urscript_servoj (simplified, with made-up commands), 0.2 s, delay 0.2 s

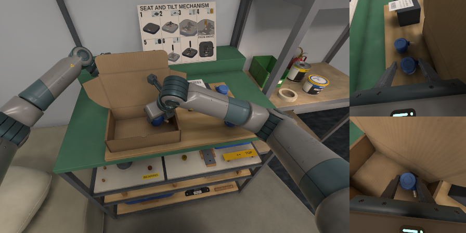R joints 62 17 -67 114 -136 93 49, 606 54 56, 44 28 -85, 54 -84 0, 54. L joints 66 34 -54 71 -82 80 -57, 739 154 68, 4 -66 -75, -100 -7 0, 73. Torso joints 622. Base. Camera 137 -3 553, 69 -3 -73, -5 -100 0
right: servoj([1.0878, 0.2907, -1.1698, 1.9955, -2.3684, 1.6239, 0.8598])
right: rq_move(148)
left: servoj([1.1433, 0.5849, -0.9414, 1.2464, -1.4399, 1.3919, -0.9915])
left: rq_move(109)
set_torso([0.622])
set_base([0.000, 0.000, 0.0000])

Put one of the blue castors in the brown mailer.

right: servoj([1.0863, 0.2892, -1.1717, 1.9931, -2.3702, 1.6228, 0.8595])
right: rq_move(126)
left: servoj([1.1413, 0.5837, -0.9419, 1.2439, -1.4399, 1.3897, -0.9936])
left: rq_move(175)
set_base([0.000, 0.000, -0.0001])
